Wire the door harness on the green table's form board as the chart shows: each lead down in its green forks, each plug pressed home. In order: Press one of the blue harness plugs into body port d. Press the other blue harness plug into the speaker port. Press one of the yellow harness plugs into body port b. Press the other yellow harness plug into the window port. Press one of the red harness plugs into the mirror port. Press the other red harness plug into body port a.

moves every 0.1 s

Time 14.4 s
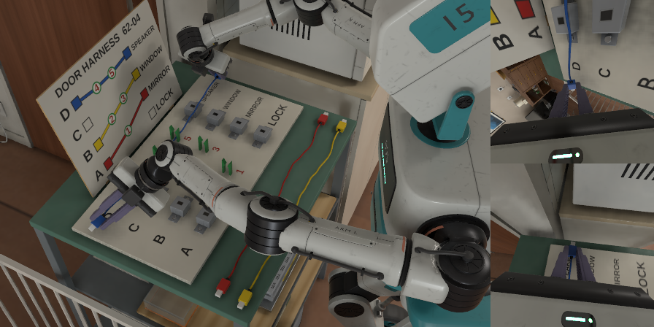C548 R477773576521582554589507455019e534694546 L412773448430571491569563465019e507706399

R504509491497500500500 L510508502499500497500
R507503483494500500500 L518502504497500494500
R510497475491501500500 L526496508497500491500
R510493470488501501500 L530492511498500489500
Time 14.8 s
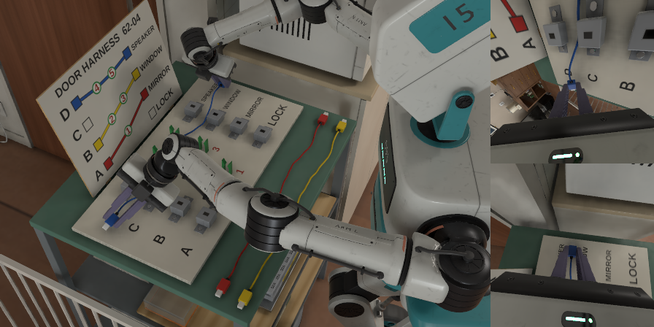C548 R480773567521587545589503454019e537694549 L421773451438577489575555463019e507704399

R507492468485503501500 L530491514500501488500
R503493467483504501500 L528492517503501488500
R498494468483505501500 L523494520506501489500
R495495471483507501500 L519495521508501490500
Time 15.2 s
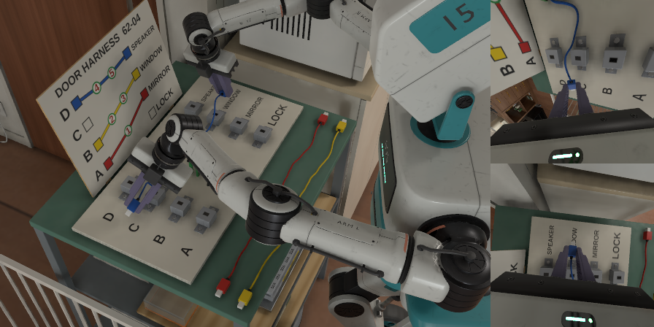C548 R481770553521595521586492449019e540693551 L432770459452587495583544465019e507701401

R494495472482507501500 L517495522510500491500
R493495473482507502500 L516495522510500491500
R493495473483507502500 L516495521510501491500
R492495473483507503500 L516495521510501492500
